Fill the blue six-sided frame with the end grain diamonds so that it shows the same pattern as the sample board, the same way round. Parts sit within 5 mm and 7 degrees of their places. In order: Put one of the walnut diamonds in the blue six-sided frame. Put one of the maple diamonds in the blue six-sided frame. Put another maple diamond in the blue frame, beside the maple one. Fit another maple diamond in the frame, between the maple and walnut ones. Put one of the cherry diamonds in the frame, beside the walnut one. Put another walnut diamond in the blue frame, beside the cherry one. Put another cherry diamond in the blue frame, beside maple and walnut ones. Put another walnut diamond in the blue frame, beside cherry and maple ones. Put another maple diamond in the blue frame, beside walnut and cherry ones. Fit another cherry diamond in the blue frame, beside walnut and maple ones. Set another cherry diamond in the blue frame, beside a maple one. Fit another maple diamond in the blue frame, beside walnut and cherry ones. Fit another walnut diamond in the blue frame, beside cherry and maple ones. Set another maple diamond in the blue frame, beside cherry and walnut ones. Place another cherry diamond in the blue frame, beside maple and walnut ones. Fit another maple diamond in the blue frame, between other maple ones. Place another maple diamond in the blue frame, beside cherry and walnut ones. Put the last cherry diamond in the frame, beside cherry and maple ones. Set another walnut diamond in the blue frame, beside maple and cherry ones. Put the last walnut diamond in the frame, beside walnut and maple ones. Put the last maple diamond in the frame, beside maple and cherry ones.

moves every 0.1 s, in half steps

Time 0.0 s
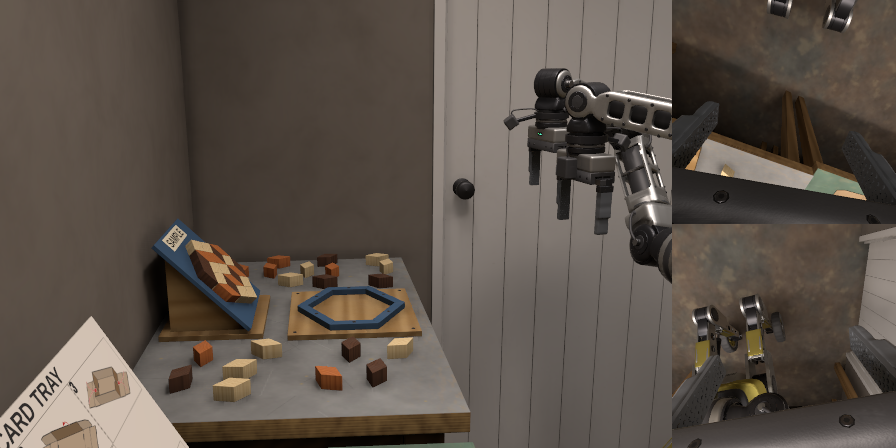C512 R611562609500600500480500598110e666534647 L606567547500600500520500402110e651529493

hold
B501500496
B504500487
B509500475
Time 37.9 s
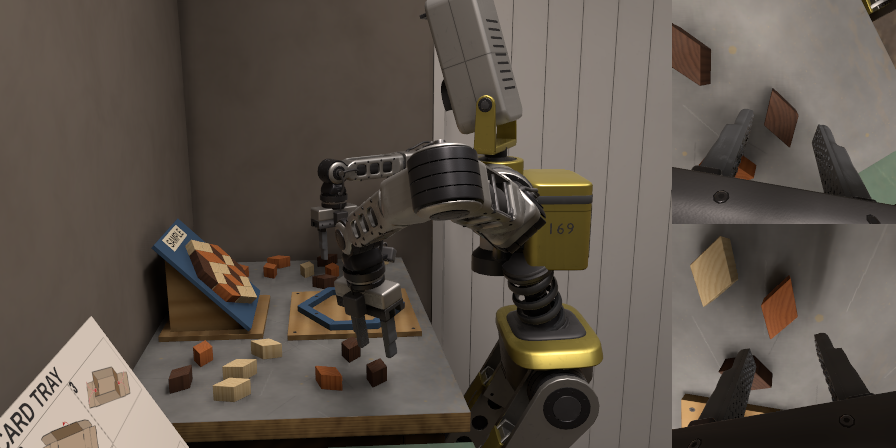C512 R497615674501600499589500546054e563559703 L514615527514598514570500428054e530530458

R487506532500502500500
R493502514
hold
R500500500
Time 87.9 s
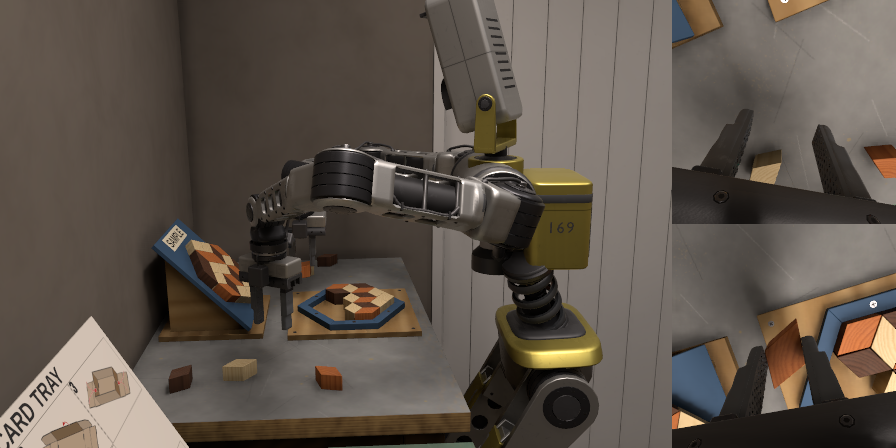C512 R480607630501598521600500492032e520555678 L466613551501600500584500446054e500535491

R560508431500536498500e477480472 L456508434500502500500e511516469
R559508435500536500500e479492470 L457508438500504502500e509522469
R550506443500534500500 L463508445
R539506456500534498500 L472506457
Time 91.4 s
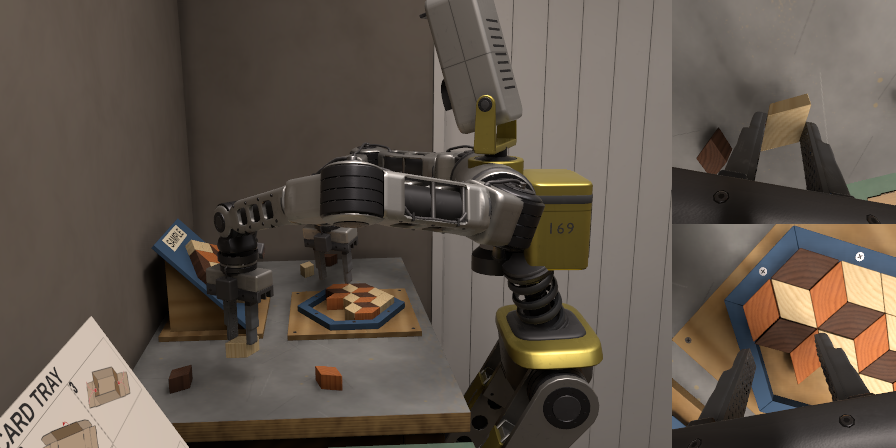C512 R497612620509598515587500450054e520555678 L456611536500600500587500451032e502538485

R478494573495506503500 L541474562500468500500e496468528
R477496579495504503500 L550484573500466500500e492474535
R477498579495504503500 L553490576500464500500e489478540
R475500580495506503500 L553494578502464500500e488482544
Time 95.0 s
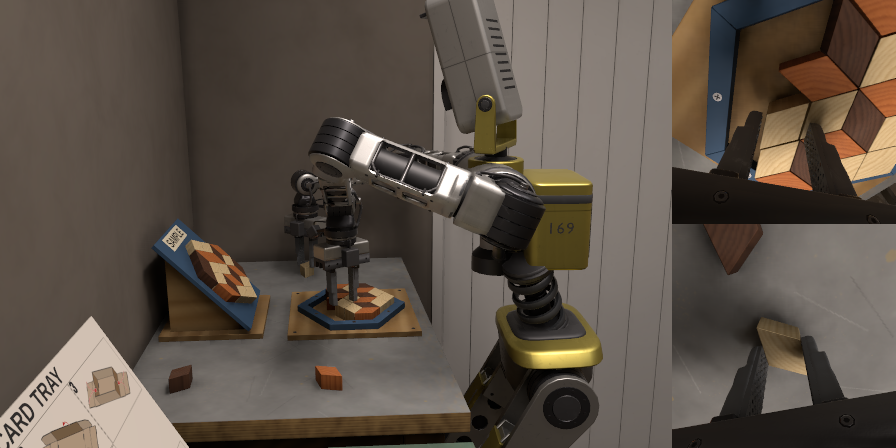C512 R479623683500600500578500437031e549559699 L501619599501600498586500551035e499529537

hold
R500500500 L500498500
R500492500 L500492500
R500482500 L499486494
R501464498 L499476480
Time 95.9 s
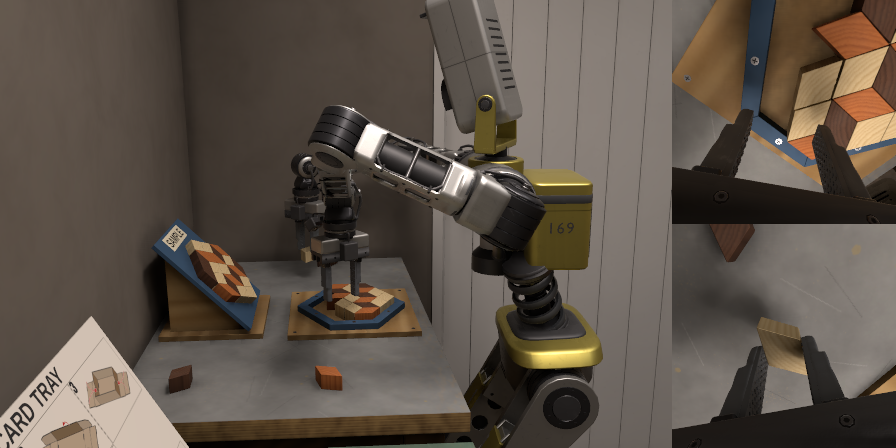C512 R480610678499600500579500438032e549555699 L499612586501600498588500547054e499523524

R514480419500494500500 L491494408500508500500
R516488410500494500500 L490496406500508500500
R515492406500494498500 L491500408500508500500e519492413
R515496406500492498500 L491502408500508500500e526494416
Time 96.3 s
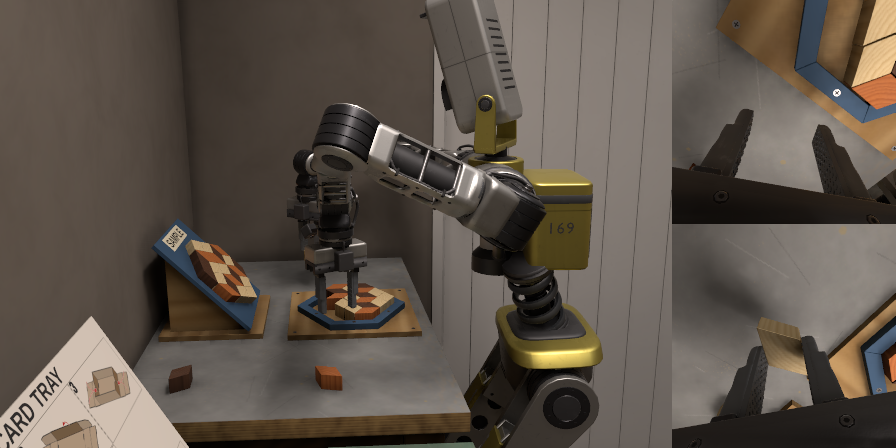C512 R482607661499600500581501441032e544554697 L497611568500600499591500542054e502521503

R518498408498492500500 L491502408500510500500
R518500408498494500500 L493504407500510500500e531520404
R515504406500494500500 L493508407500508500500e534538400
R515508406500492500500 L491510408500508500500e540554398
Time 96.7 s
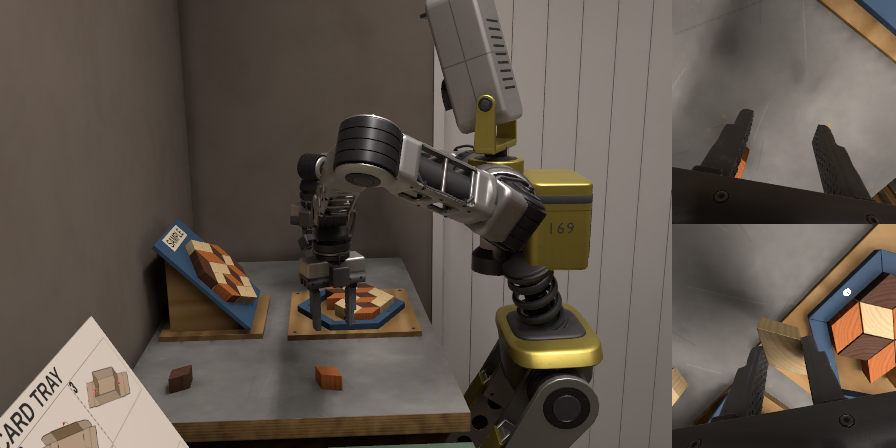C512 R486607640499600500584501446032e535554691 L495612548500600500593500536054e509525482

R516508408500492498500 L491512410498508500500e547560403
R515508416500494498500 L493512417498508500500e549554421
R514510429498496500500 L492510430500506500500e548544440
R509508451498496500500 L495506450500504500500e536532461
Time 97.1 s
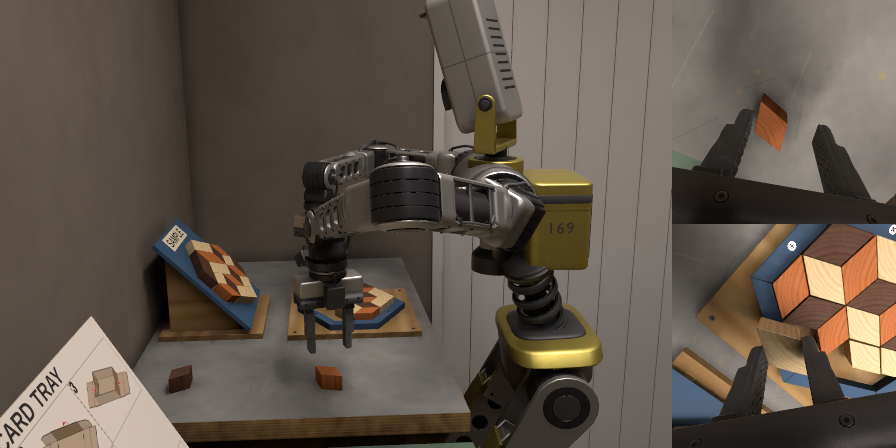C512 R489609621500600500587500450032e524555683 L493614528500600500595500530054e520537463

R506504472 L497504470e521526477
R501502487 L499502486
L499502496
hold
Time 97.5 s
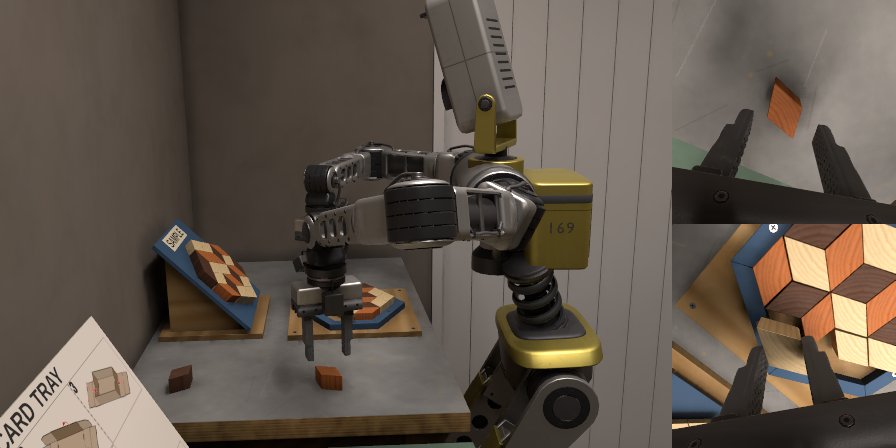C512 R490609615500600500587500451032e522555680 L492615522500600500596500529054e523541460

hold
R500508502 L500502502
R500516502500502502500 L500506502
R500520502 L500512502500502500500
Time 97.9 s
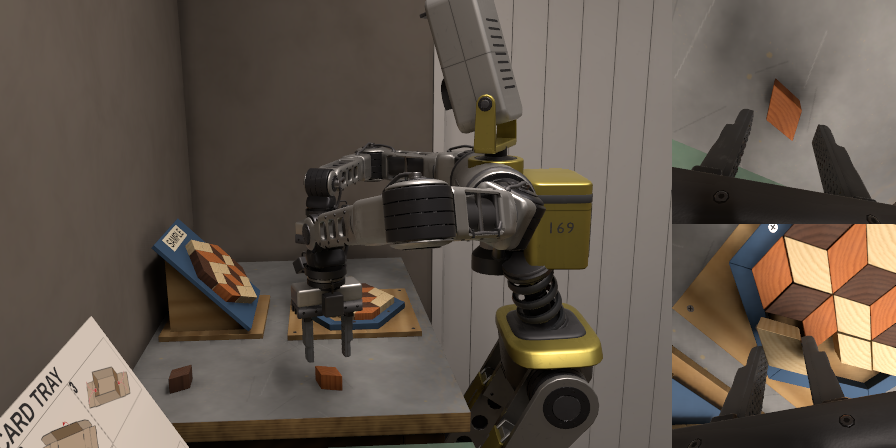C512 R490611615499600500587500451032e522556680 L492616523500600500596500529054e522541460

R502522501 L500514500
R506518501 L500516500
R508512500 L500518500
R506512501 L500518500
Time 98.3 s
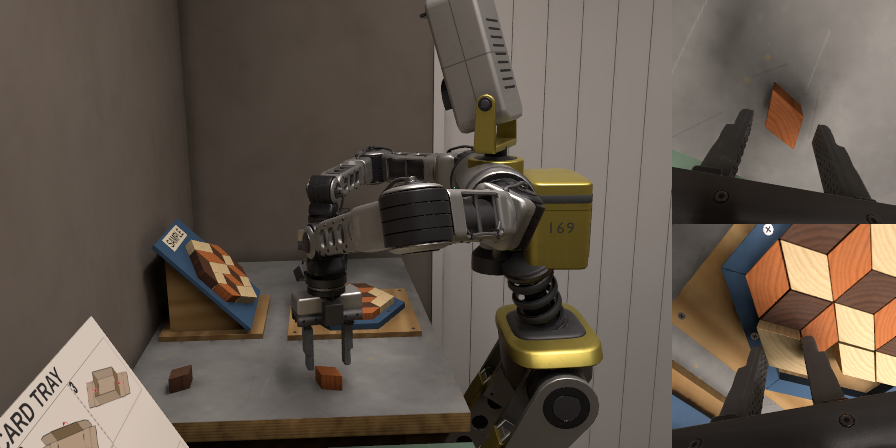C512 R491616615499600500587501451032e522558681 L492620523500600500596500528054e521542460

R502516501 L500518500
R500516502 L500512500
R500512500 L500506500
R502506500 L500504500
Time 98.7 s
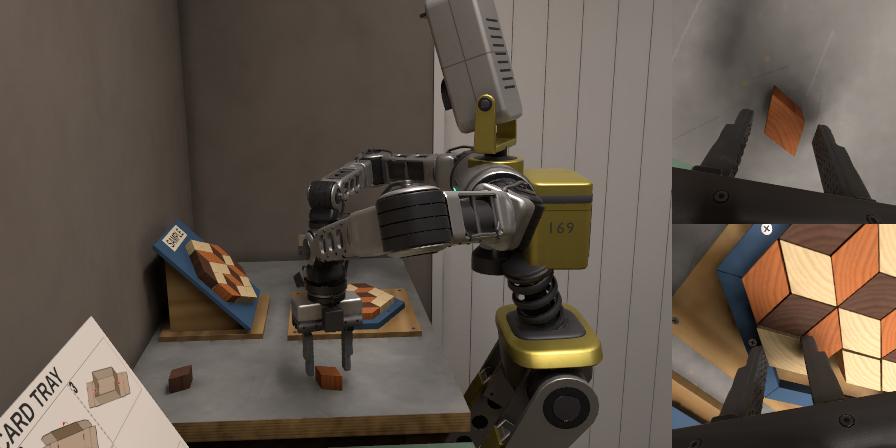C512 R491618616499600500587501451032e523559681 L492622523500600500596500528054e521543461

hold
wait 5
L502498501
hold
L500500500
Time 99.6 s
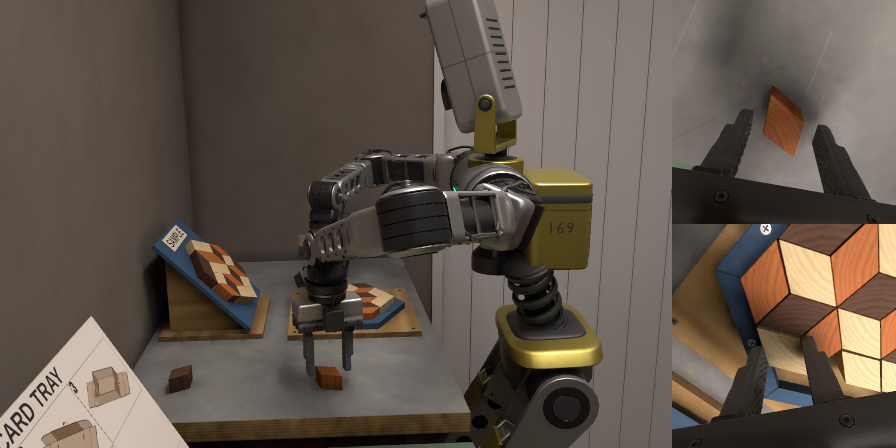C512 R491618615499600500587501451032e523559681 L493622523500600500596500528054e521543461

hold
R500502502500500498503 L500500500498500500475
hold
R500500500 L500500500500500500500
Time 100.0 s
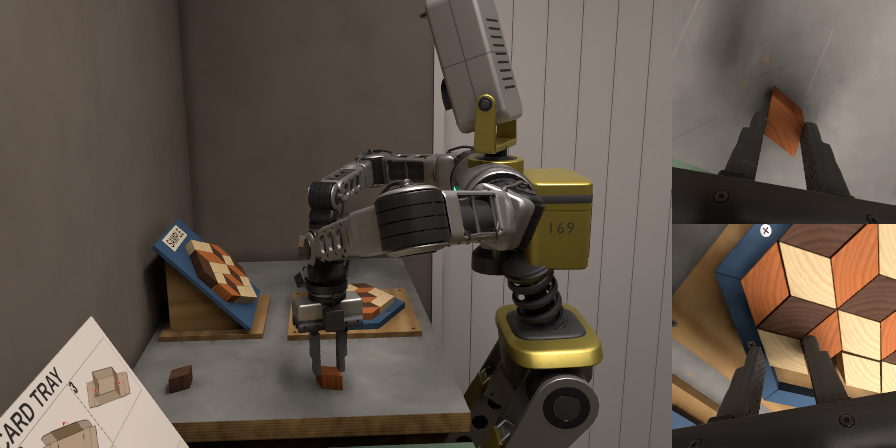C512 R492619616500600499587500451035e523560681 L493622523500600499596501528032e520543461

hold
R500498498 L500498500
R500492500 L500492500
R499484504 L500482500
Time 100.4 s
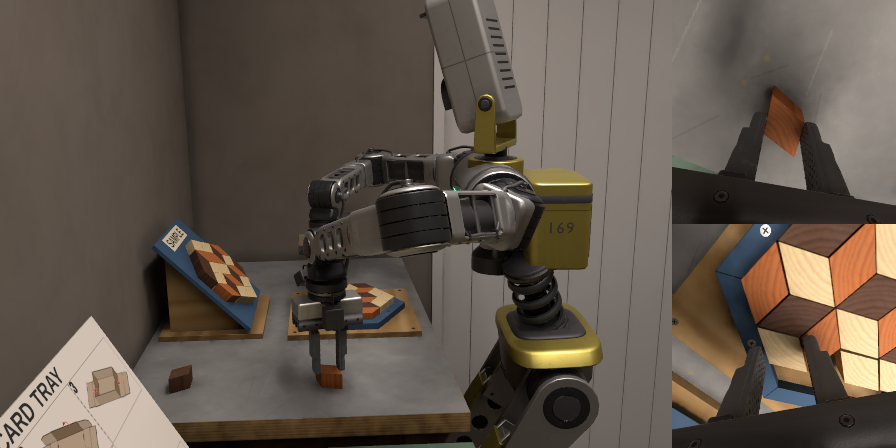C512 R492617616500600499587500451035e523559681 L493621523500600500596500528032e521543461

R500476516500500498500 L500464502500498500500
R501472531501500498519 L499452506500494500500
R499478548504500499500 L500450518500484500500e496472511
R500486562503500497500e534486533 L499456533500474500500
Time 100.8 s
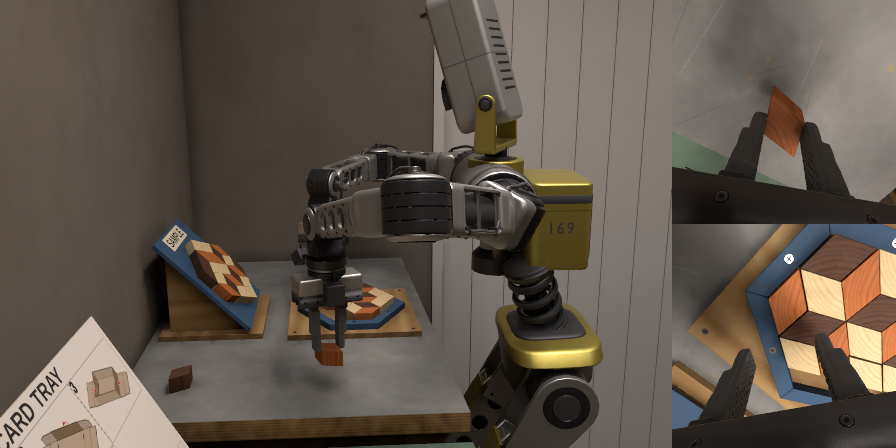C512 R492612624501600501587500451054e526557685 L493611526500600500593500537032e522539461

R500492578505502497500e544488537 L498470552500468500500
R500494588505502497500e550494538 L497482566500466500500
R500498590505500497500e551496535 L498490579500466500500
R498498591505500497500 L500492586500464500500
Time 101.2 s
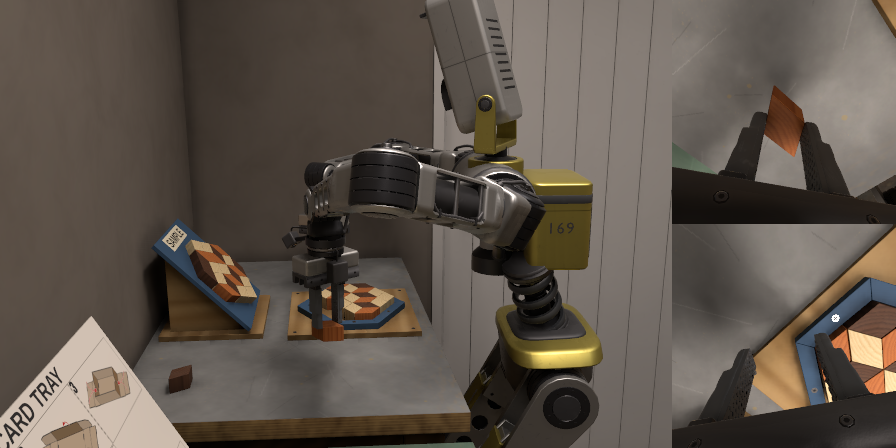C512 R492611641503600504587499450054e537555693 L492608539500600499582501557032e512533472

R498498591505502497500 L498494587500464500500
R500500588505502497500 L496496587502464500500
R500502588506500499500 L498496589502464500500
R500502590508500498500 L498498589500466500500e467486588
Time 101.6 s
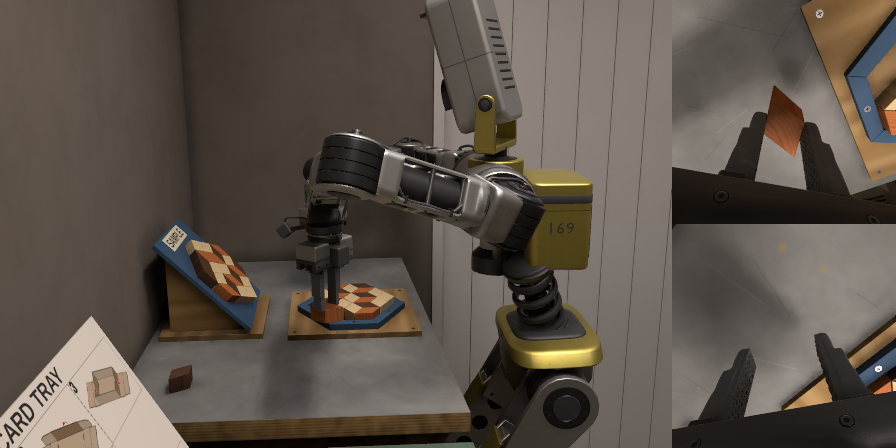C512 R492611663505599509586500449054e548555698 L492606561500600499561500579032e502530491

R500502590507502496500 L498500589500466500500e473486588
R498504591505502497500 L498502587500464502500
R498506591505500497500 L498504587502464501500
R500508588505500497500 L498506589502466500500
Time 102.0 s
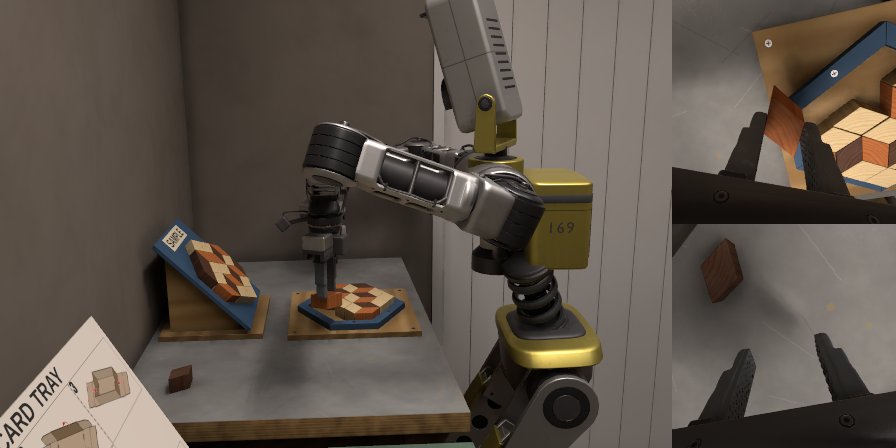C512 R492612681508599512586499449054e555555701 L492607578500600499540501592032e497528511

R500510586505502497500 L498508587500466500500
R501510584506502499500 L496508581500464500500
R500508572506500499500 L498506570502464500500
R499506556506500499500 L499506556502466501500
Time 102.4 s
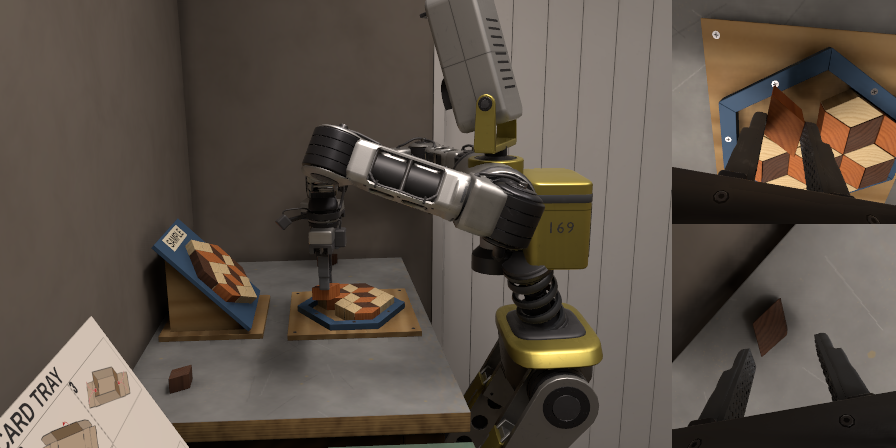C512 R492614701511598516585499448054e558556702 L492609598501600500510500599032e497530528

R498506537 L500504537500474502500
R501504522502500500500 L499504521500482500500
R500500510 L498502509500490500500
R500500502 L500500502
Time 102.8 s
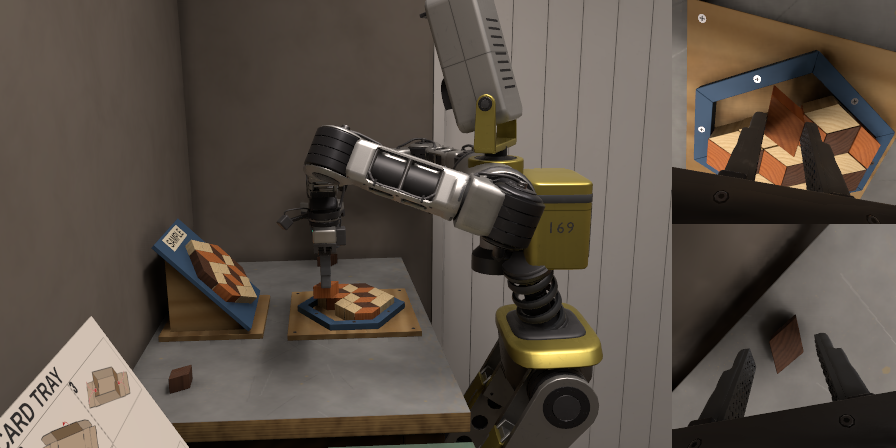C512 R492615705511598517585500448054e558556702 L492609602501600499498501600032e497531534

hold
R500500500 L500500500
hold
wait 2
L498500499
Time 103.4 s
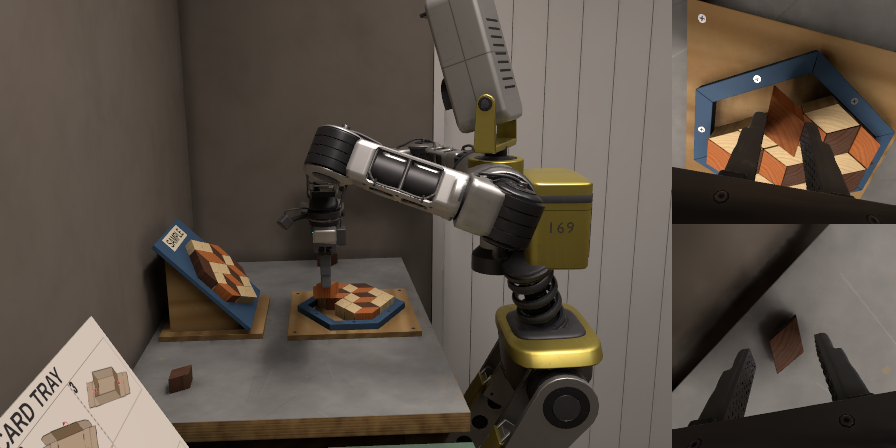C512 R492615705511598517585500448054e558556702 L492609602500600499498501600032e497531534

hold
hold
hold
R500502500 L502508501501500498500
R500506500502502500500 L504516501
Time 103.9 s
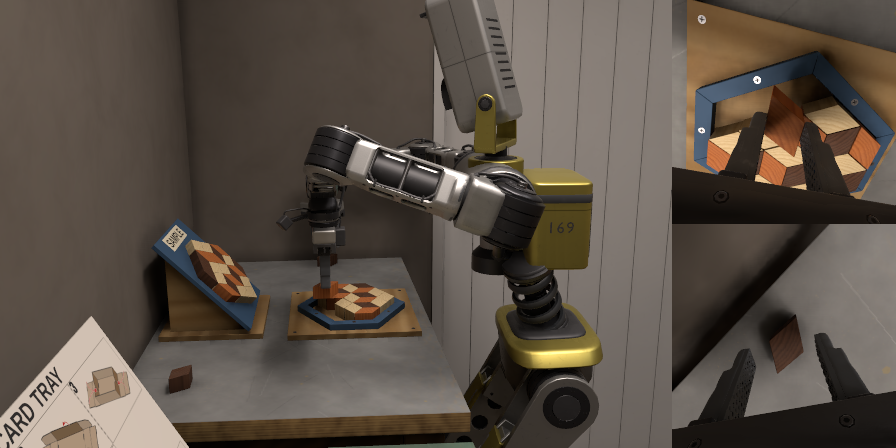C512 R492615705511598517586500448054e558556702 L492610602501600500498500600032e497532534

R502512500 L502520500501502498500
R502516500 L502522501
R500518500 L507518504500500500500
R500518500 L512512507
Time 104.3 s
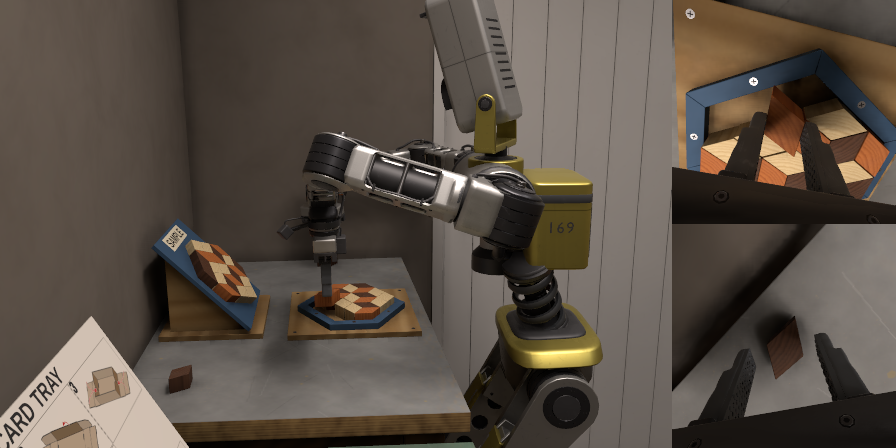C512 R493618705511598518585500447054e558557702 L493615602502600500499500600032e497534535

R500518500 L510512506
R500516500 L505516503
R500512500 L500518502
R500508500 L500514500
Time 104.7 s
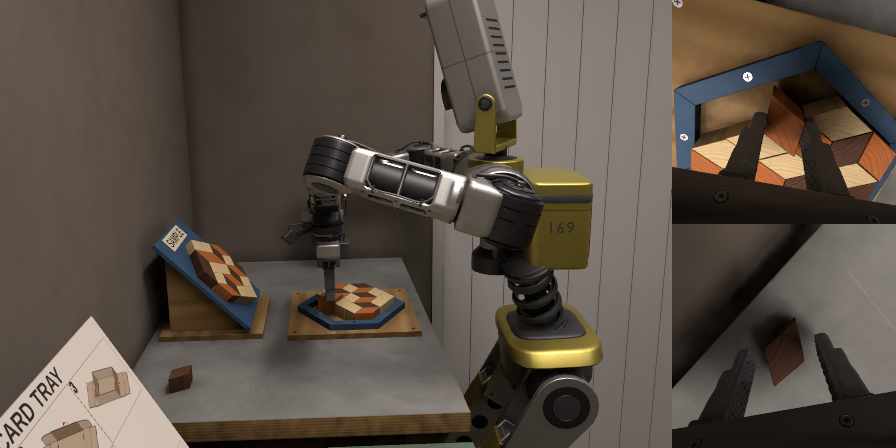C512 R493622705511598518585500447054e558558701 L494618603502600500499500600032e496536536

L502508500
hold
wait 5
L502498501
hold
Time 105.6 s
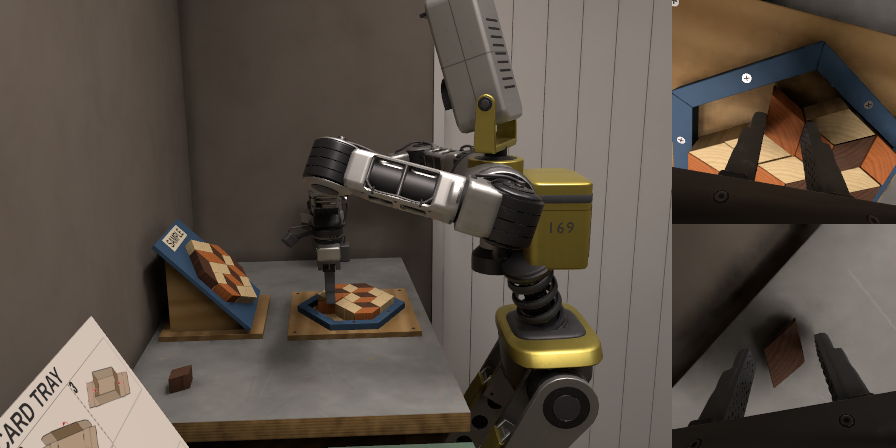C512 R493622705511598518585500447054e558558701 L494619603502600500499500600032e496536536

hold
hold
R500500500500500500475 L502500501500500500503
hold
hold
